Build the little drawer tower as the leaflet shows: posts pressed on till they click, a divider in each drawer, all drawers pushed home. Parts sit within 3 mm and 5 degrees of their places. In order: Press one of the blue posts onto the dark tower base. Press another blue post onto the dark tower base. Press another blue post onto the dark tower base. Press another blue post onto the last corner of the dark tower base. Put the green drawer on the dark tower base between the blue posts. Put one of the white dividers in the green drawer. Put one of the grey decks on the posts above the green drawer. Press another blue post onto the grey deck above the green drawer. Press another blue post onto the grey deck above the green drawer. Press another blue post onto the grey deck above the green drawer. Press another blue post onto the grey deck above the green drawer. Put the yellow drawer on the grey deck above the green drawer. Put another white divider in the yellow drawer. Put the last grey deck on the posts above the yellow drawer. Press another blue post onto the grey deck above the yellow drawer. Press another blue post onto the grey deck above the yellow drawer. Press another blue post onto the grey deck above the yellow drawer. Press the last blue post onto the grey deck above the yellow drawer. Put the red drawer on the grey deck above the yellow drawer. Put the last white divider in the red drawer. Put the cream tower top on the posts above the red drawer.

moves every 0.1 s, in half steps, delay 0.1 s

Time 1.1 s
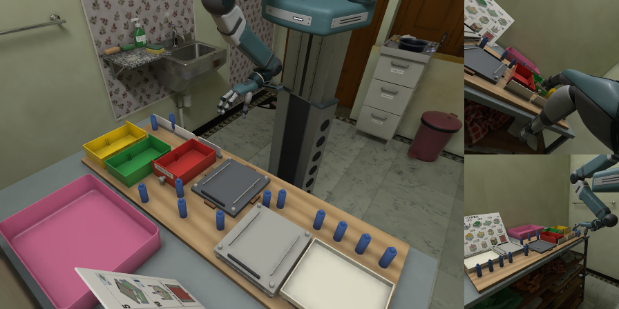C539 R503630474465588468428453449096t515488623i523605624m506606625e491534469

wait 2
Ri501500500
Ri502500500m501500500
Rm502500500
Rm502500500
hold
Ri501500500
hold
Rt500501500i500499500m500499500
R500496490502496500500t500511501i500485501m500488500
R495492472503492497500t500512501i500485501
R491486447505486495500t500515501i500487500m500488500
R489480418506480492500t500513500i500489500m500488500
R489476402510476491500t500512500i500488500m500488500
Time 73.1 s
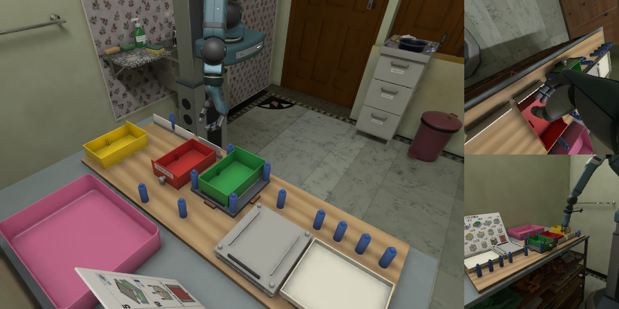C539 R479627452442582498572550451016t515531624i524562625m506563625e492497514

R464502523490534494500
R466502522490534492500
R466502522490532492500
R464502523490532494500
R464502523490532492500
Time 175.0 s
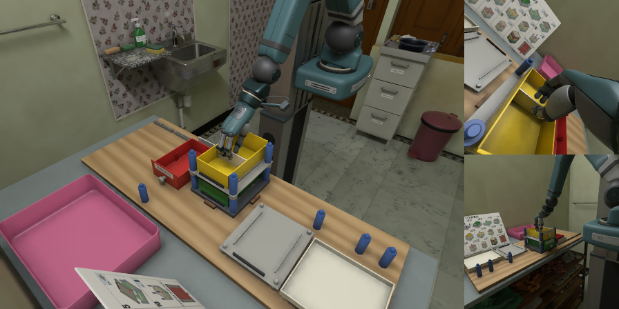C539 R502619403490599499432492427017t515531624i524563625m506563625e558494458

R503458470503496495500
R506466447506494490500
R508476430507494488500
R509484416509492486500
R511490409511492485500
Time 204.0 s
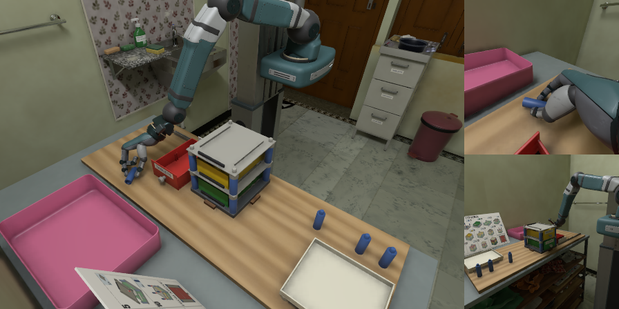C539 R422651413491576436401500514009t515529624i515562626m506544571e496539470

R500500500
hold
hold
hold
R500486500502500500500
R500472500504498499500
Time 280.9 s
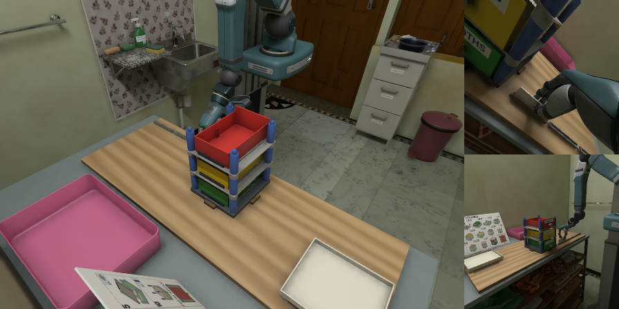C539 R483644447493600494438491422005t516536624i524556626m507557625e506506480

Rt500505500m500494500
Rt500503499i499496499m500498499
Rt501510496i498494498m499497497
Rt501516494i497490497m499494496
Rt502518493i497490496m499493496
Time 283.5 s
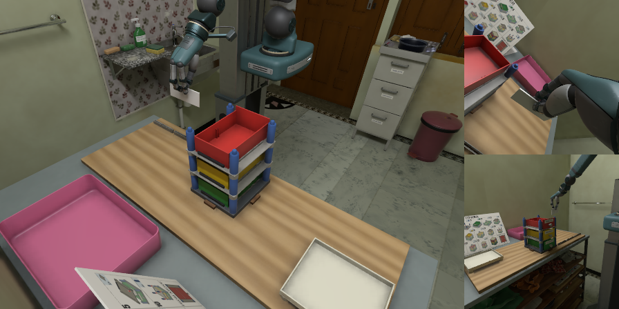C539 R468585431489599498444492418000t515539624i525551626m506552625e532482512

hold
hold
B503500500
B513500500
B526500500
B539500500
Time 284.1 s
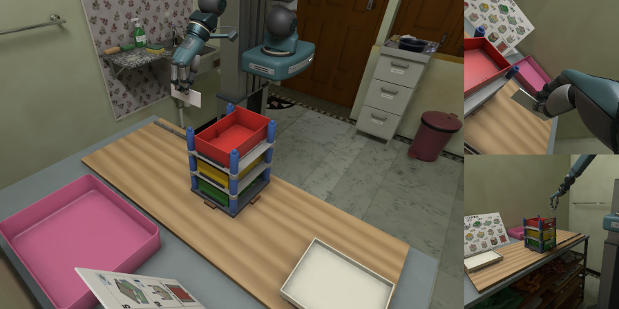C539 R470585429489599497444491418000t515539624i525551626m506552625e534482511

B550500500
B557500500
B560500500
B561500500
B558500500
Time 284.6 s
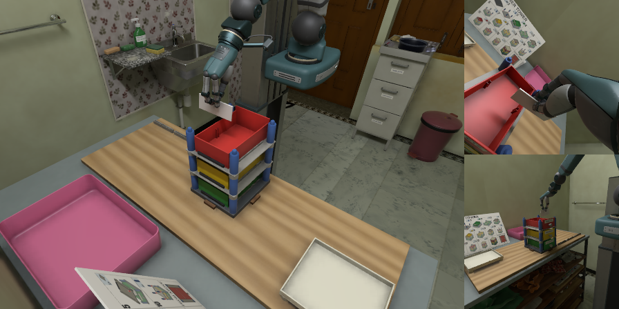C539 R494585411489599497444491418000t515539624i525551626m506552625e555482494

B551500500
B542500500
B530500500
B516500500
hold
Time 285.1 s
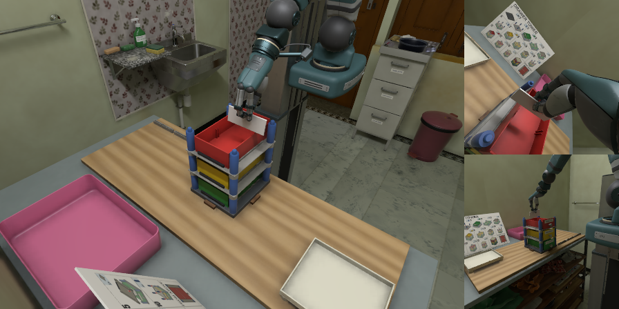C539 R512585397488599498444491418000t515539624i525551626m506552625e575482478

hold
hold
hold
R491502506500504500500
R475504516500508498500
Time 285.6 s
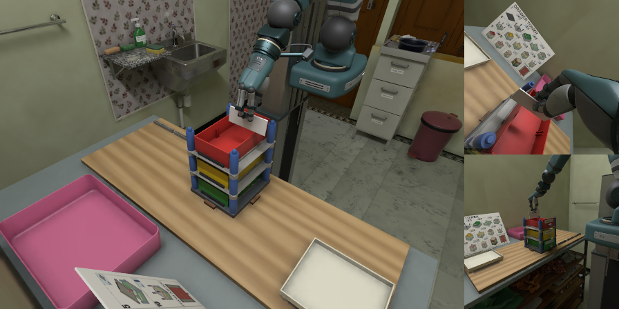C539 R512585397489599497444491418000t515539624i525551626m506552625e576482478

R464504523500512498500
R459506526500514498500
R468508522500512498500
R480508513
R491506506500502500500
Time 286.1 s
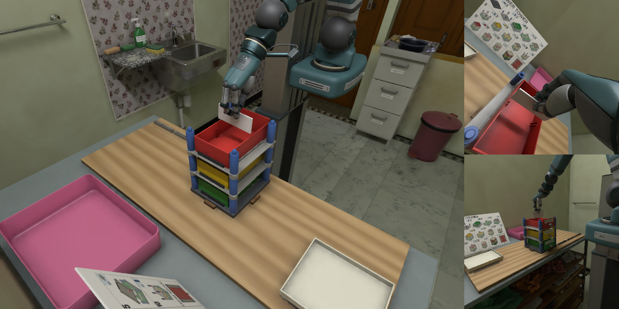C539 R504587402491600498436492424000t515539624i525551626m506552625e573482477

hold
R499500502
hold
hold
hold
R499504502500502500500t503518493i496490496m499494498
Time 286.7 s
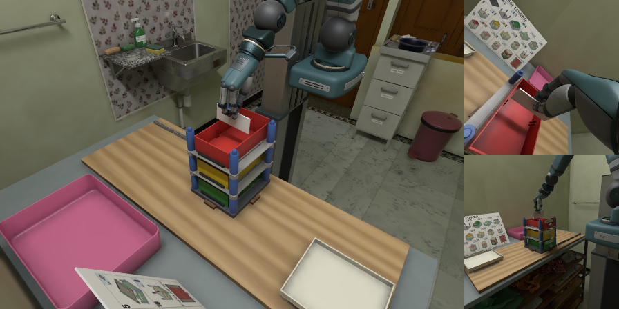C539 R503588403490600498435492424000t515539624i525551626m506552625e572483477

R499508502
R498512500
R500512500
R502508500
R502506500
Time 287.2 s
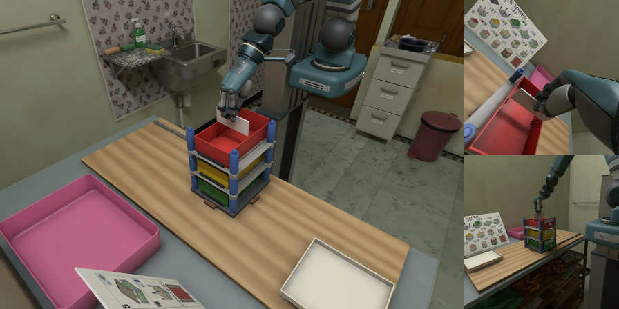C539 R502590403491600498434492425000t515539624i523552626m506553626e571483476

R502512500
R502520500500500500500
R500526498
R500526498
R500516500
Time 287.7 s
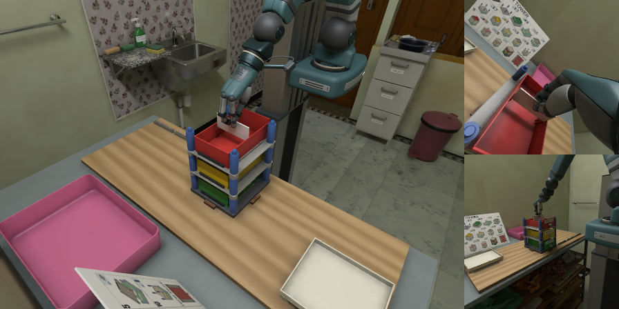C539 R503595403491600498435492425000t515539624i523552626m506553626e569484474

hold
R500502502
hold
hold
R500492500
R500482500t502517493m500493496
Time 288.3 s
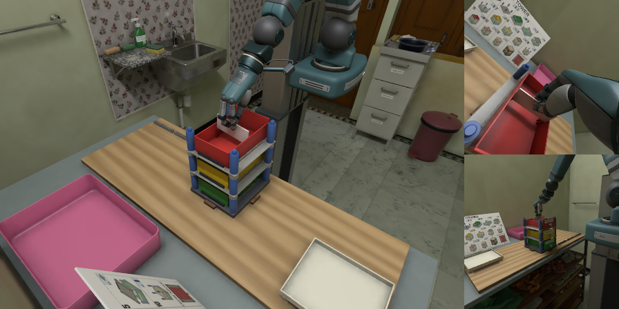C539 R503596403491600498435492425000t515539624i523552626m506553625e568484473

R500470500
R502464500
R500468500
R500476500
R500486498
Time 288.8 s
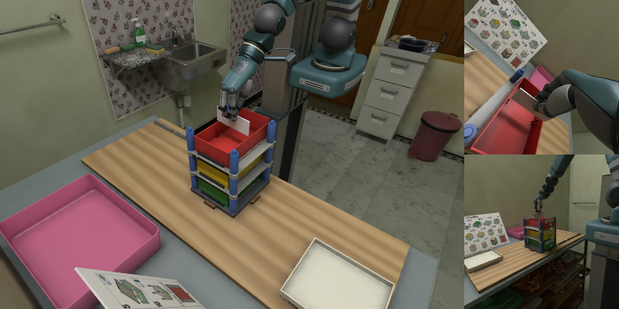C539 R503589403491600498434492425000t515539624i523552626m506553625e572483477

hold
R500500500
hold
hold
R502500500499500502500
R502502500497498505500
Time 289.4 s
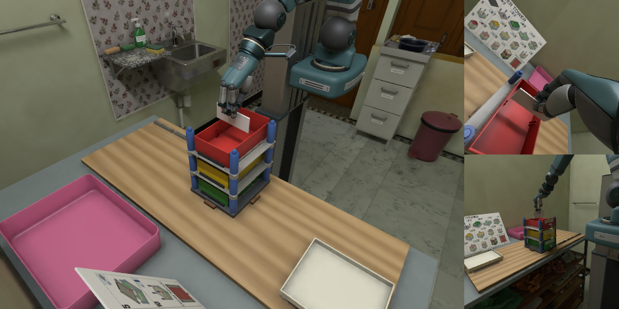C539 R503587403491600498434492425000t515539624i523552626m506553625e573482477

R502502501498496507500
R502502501
R502500500499498502500
hold
R500500500
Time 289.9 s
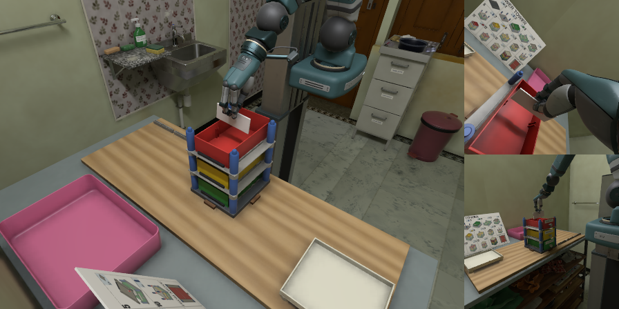C539 R503587403486599495437488424000t515539624i523552626m506553625e573482478

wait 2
R500504502
R499508502502500500500
R498512500i499490496
R500514500
R502512500
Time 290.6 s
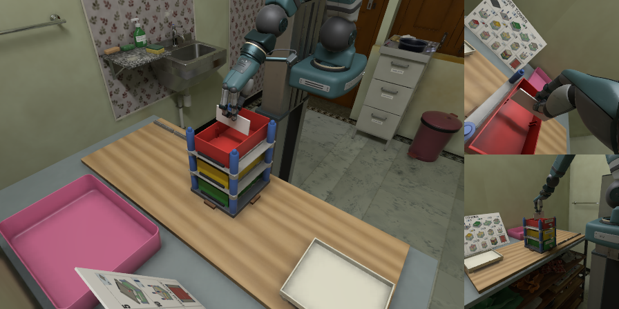C539 R503590403487599496437489423000t515539624i524551626m506553625e572483477

R501508498i497492497m499492496
R501512498
R502520500
R500528500500500500500
R500528500
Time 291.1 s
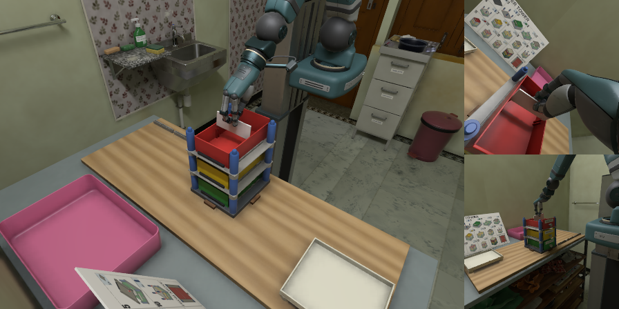C539 R503594403487599496437489423000t515539624i525551626m506553625e570483475

R500520500
hold
hold
R502492500
R502476501
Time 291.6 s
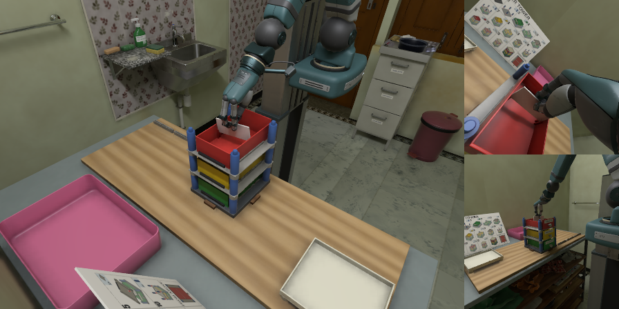C539 R503596403487599496437488424000t514540623i525551626m506554626e568484473

R500466500t504516494i497490496m499491495
R500466500
R500478500
R500492500
hold
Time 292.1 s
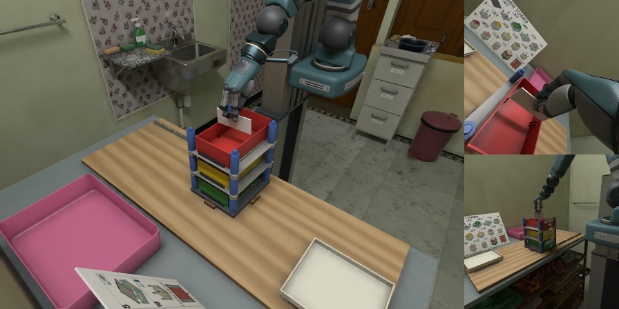C539 R503590403487599496437489423000t515540624i525551626m506553625e572483477

hold
hold
R499498502496504501500
R499496502490508500500
R499494502490508500500
R499496504490506500500
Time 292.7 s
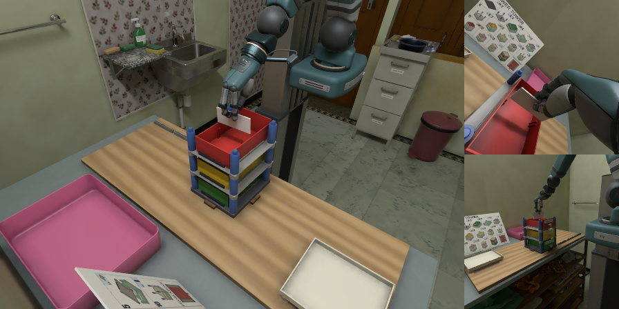C539 R503589403486599492434485426000t515540624i525551626m506553625e573482477

R499498502494504501500
hold
hold
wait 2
R502504500
R502508500500502498500
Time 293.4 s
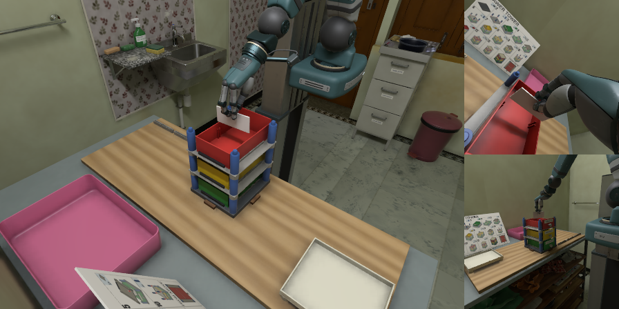C539 R503588403486598489432482428000t515540624i525551626m506553625e573482478

R502510500
R500510500
R498510500
R499508502
R499512502
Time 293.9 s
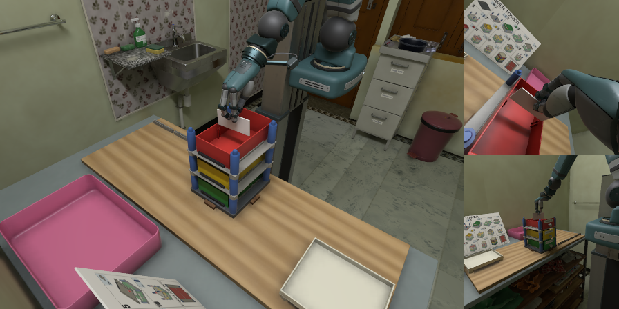C539 R503591403486598489432482429000t515540624i525551626m506553625e572483477

R500518500
R500526500
R502528500
R500518500
R500506500
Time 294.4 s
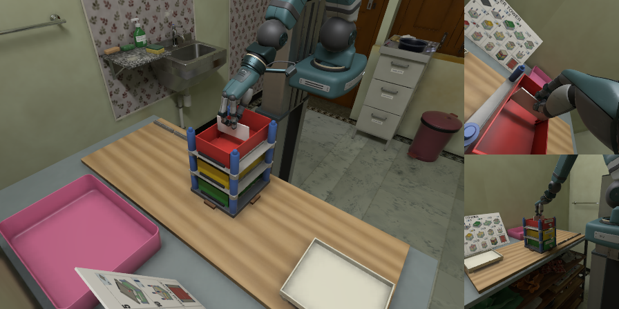C539 R503596403486598489432482429000t515540624i525551626m506553625e569484474

Rt504516494i496489496m500491495
hold
R500500500
R500510500
R502520500502500500500
